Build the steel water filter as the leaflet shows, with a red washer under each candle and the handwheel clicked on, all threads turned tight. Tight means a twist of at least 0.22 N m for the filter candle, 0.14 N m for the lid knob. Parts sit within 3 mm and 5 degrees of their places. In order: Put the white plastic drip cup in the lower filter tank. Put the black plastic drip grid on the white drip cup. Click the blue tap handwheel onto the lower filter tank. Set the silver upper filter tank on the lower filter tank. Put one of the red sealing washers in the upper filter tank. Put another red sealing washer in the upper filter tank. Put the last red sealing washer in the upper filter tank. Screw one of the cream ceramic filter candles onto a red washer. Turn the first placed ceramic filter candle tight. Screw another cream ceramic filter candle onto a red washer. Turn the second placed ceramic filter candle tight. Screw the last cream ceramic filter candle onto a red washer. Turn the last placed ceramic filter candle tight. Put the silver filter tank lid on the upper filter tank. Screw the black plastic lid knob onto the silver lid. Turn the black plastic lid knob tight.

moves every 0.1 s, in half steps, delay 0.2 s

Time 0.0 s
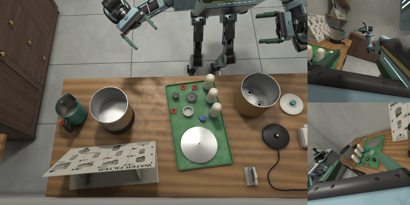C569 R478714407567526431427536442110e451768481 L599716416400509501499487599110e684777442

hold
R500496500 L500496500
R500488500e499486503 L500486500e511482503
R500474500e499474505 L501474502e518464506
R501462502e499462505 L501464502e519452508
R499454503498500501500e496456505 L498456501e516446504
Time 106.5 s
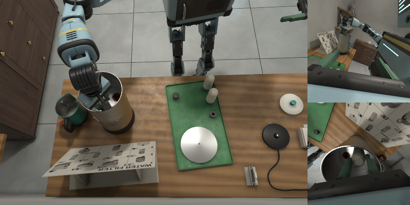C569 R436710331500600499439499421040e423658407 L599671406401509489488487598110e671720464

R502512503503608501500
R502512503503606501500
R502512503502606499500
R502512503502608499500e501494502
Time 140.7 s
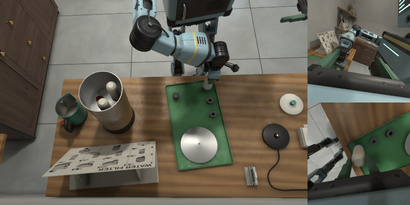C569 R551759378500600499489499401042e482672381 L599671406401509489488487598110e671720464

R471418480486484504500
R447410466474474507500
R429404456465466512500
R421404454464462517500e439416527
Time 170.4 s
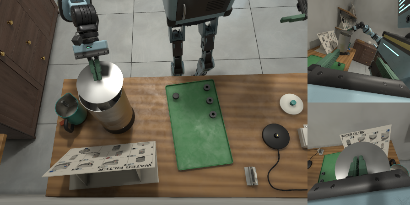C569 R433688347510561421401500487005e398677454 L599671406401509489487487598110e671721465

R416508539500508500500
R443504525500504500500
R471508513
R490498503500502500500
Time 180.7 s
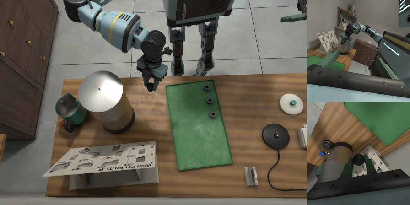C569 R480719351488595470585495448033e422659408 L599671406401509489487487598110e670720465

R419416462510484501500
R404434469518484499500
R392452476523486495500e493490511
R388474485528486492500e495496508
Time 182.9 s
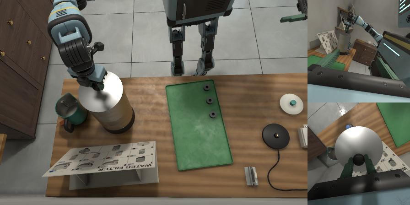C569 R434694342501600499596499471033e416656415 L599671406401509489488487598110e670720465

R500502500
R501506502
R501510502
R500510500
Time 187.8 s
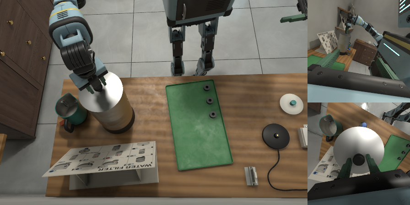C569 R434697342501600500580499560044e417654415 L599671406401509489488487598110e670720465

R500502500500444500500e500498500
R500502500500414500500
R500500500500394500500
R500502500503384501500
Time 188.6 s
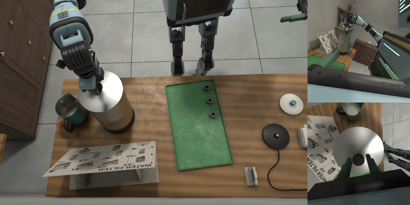C569 R434697342500600501489499599044e417654415 L599671406401509489487487598110e670720465

R499502498502382499500
R499500498500382500500e498500501
R500500500500382500500
R502500499500380500500
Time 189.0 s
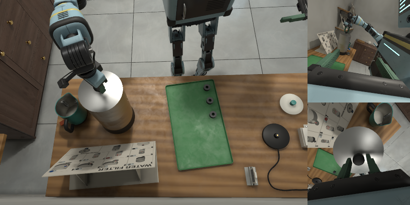C569 R434696342500600501416499555044e417655415 L599671406401509489487487598110e670720465

R500500500500382500500
R500502500502382499500e500500500
R500502500502382499500
R500500500500382500500
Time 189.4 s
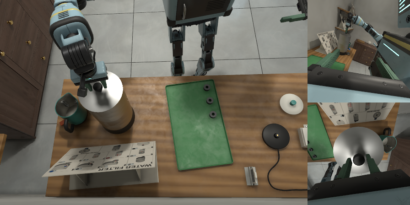C569 R434696342499600500402499480044e416656415 L599671406401509489487487598110e671720465

R500502500501382502500
R500500500500382500500e500500500
R500500500502382499500
R500500500502382499500
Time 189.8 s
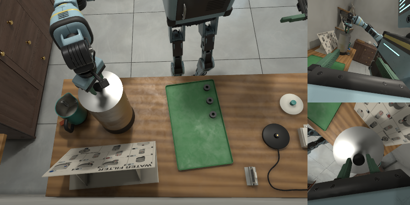C569 R434697342499600499462499407044e416657415 L599671406401509489488487598110e670720465

R500504500503388501500
R500500500500424500500
R500498500500464500460
R500500500500488500460
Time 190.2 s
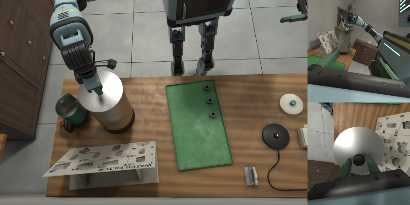C569 R434697342500600500546500411044e416657415 L599671406401509489488487598110e670720465

R500500500500498500460
hold
hold
hold
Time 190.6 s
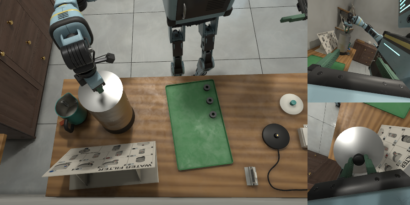C569 R434696342500600500560500420033e416658415 L599671406401509489488487598110e670720465

R500506500500518500500
R500510500500542500500e499494503
R500512500500574500500
R500512500498602501500
R500512500498616501500
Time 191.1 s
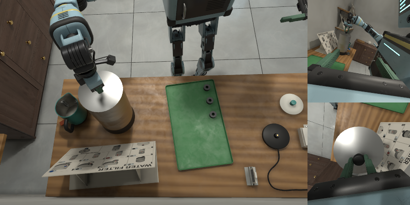C569 R434696342500600500548500412033e416657415 L599671406401509489488487598110e670720465

R500512500499620498500
R500512500499620498500e498498501
R500512500500620500500e499496503
R500512500500620500500e500496500
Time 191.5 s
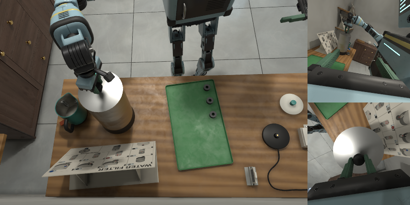C569 R434696342499600499481499402033e416657415 L599671406401509489488487598110e670720465

R500512500498618501500
R500512500498618501500
R500512500500620500500
R500512500500620500500
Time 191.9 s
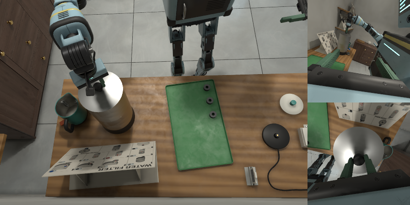C569 R434697342500600500407500462033e417655415 L599671406401509489488487598110e670720465

R500512500500620500500
R500512500500620500500e499496503
R500512500500620500500e499494503
R500512500500620500500e499496503
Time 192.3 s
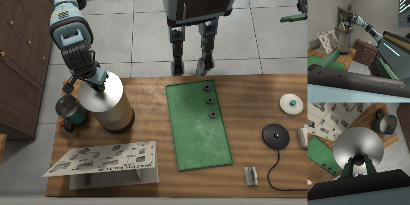C569 R434697342500600500412500547033e417656415 L599671406401509489488487598110e670720465

R500512500500618500500
R500512500500618500500
R500512500500620500500
R500512500500620500500
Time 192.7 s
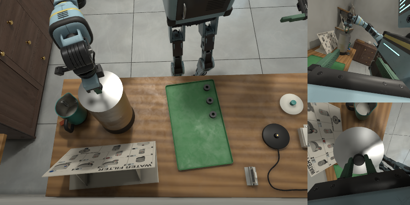C569 R434697342500600500480500598033e417654415 L599671406401509489488487598110e670720465

R500512500500614500500
R500512500500588500500e499494503
R500510500500558500500e499494503
R500506500500530500500
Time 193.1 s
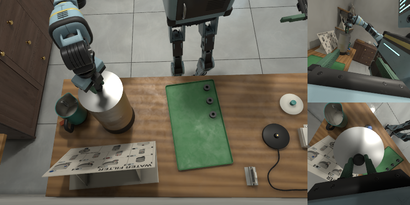C569 R434697342501600500554499584033e417654415 L599671406401509489488487598110e670720465

R500502500500510500511
hold
hold
hold
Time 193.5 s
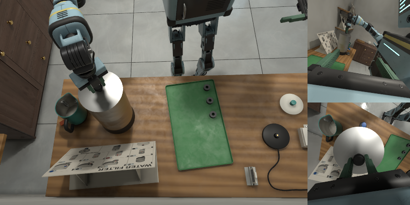C569 R434697342501600500580499560035e417653416 L599671406401509489488487598110e670720465

R500500500500496500500
R500500500500474500500
R500500500501444502500
R500500500501416502500
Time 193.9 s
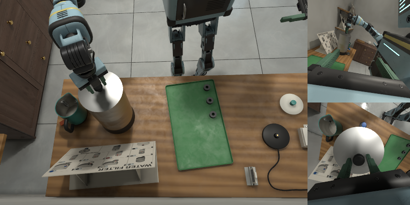C569 R434697342501600500580499560044e417653416 L599671406401509489488487598110e670720465

R502500499500396500500
R500502500502386499500
R500502500502384499500e502498499
R500502500500386500500
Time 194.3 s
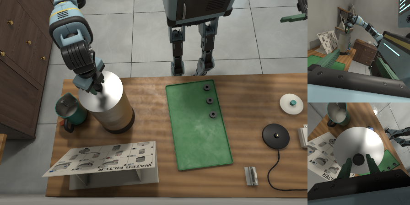C569 R435696342500600500534500594044e417654415 L599671406401509489487487598110e670720465

R500498500500386500500
R500502500501384502500
R499500498500384500500
R500502500502386499500
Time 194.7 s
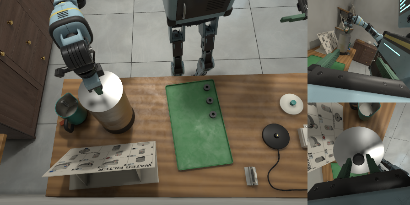C569 R434697342500600500451500587044e417655415 L599671406401509489488487598110e670720465

R500502500502386499500e500498500
R500500500500384500500
R500500500500384500500
R500498500500386500500
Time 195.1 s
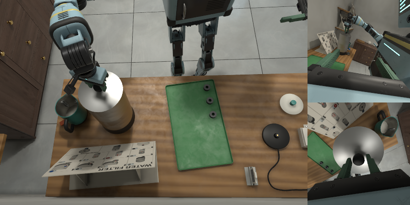C569 R434697342500600501402500520044e417655415 L599671406401509489488487598110e670720465

R499502498500386500500
R499502498500384500500e500498500
R500500500503384501500
R503498501502386499500
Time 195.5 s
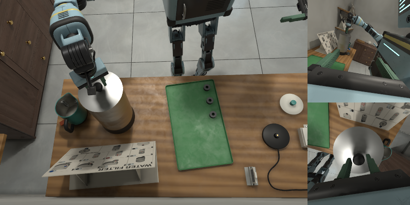C569 R434697342500600499421499439044e416657415 L599671406401509489487487598110e670720465

R502502499500386500500
R500502500500384500500
R500500500502392499500e502496499
R498500501500428500500
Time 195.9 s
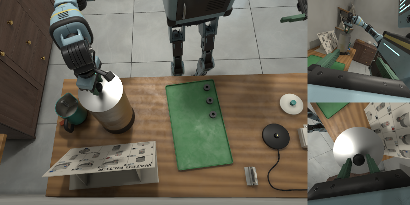C569 R435696342500600500483500401044e416657415 L599671406401509489488487598110e670720465

R500500500500466500460
R500502500500488500460
R500500500500498500462
R500500500
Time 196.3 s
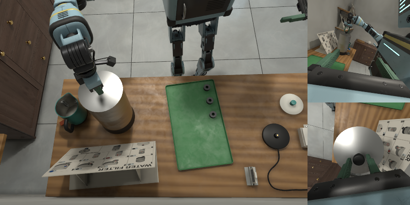C569 R434697342500600499548499412038e416657415 L599671406401509489488487598110e670720465

hold
R500500500500500500500
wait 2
R500504500500518500500
R500508500500540500500
R500510500500572500500 L500500500
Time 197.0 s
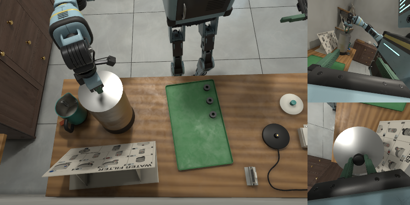C569 R434697342500600499549499413033e416657415 L599671406401509489488487598110e670720465

R500510500500600500500
R500510500500612500500
R500510500500614500500e499498503
R500510500498616501500e498498504
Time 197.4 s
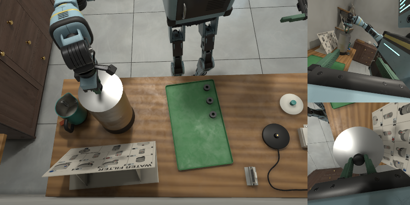C569 R434697342500600499501499400033e416657415 L599671406401509489488487598110e670720465

R500510500498616501500e498498504
R500510500498616501500e498500501
R500510500500616500500e500498500
R500510500500616500500
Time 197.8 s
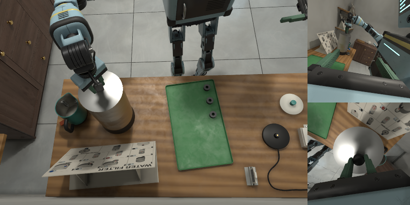C569 R434697342500600500426500433033e416656415 L599671406401509489488487598110e670720465

R500510500500616500500
R500510500500616500500
R500510500500616500500
R500510500500616500500e499496503
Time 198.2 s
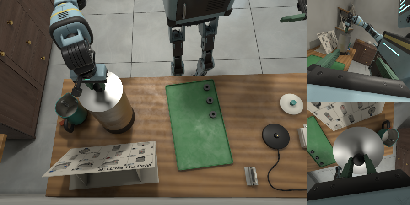C569 R434697342500600500401500512033e417656415 L599671406401509489488487598110e670720465

R500510500500616500500e499494503
R500510500500616500500e499498503
R500510500500616500500e498502504
R500510500498616501500e498498501
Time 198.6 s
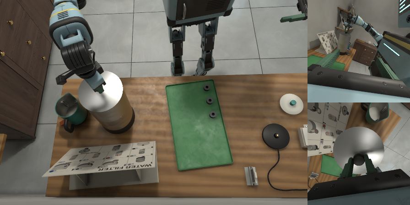C569 R434697342500600500444500583033e417655415 L599671406401509489488487598110e670720465

R500510500499616503500
R500510500500616500500
R500510500500610500500
R500510500500586500500
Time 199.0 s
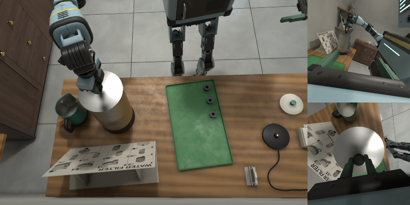C569 R434697342500600500525500597033e417654415 L599671406401509489488487598110e670720465

R500510500500556500500
R500506500500528500500
R500502500500510500511
R500500500
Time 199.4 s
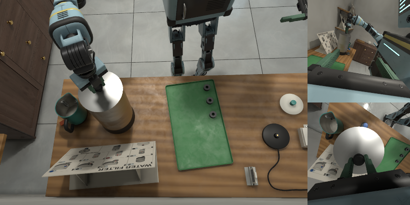C569 R434697342501600500577499563033e417654415 L599671406401509489488487598110e670720465

hold
hold
R500500500500496500500
R500500500500474500500
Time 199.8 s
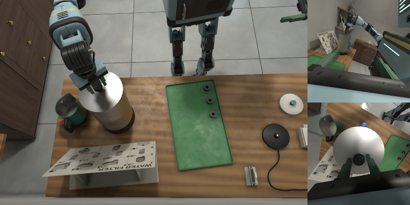C569 R434697342501600500580499560044e417654415 L599671406401509489487487598110e670720465

R500500500500444500500e502494499
R500500500500418500500
R500500500500400500500
R500504500503392501500
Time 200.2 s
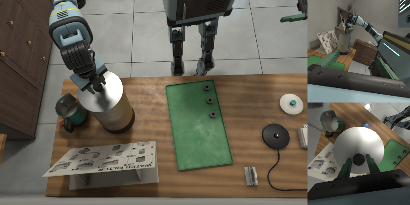C569 R434697342501600500571499570044e417654416 L599671406401509489487487598110e670720465

R500502500501392502500
R500500500500392500500e500498500
R500500500502390499500
R500500500502390499500
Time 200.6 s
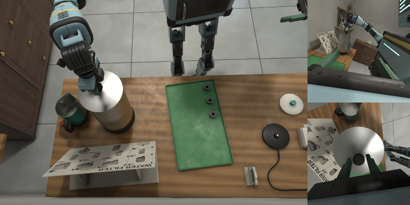C569 R434697342500600501495499600044e417655415 L599671406401509489487487598110e670720465

R500502500500392500500
R499500498500392500500
R500500500500390500500
R500502500500390500500e498500501
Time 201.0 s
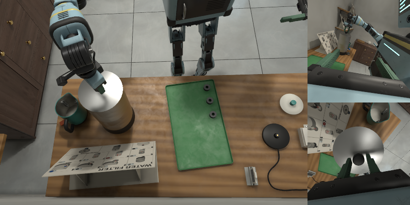C569 R434697342500600500424500565044e417655415 L599671406401509489488487598110e670720465

R500500500500392500500
R502500499500392500500
R500500500502390499500
R500502500503390501500e502498499
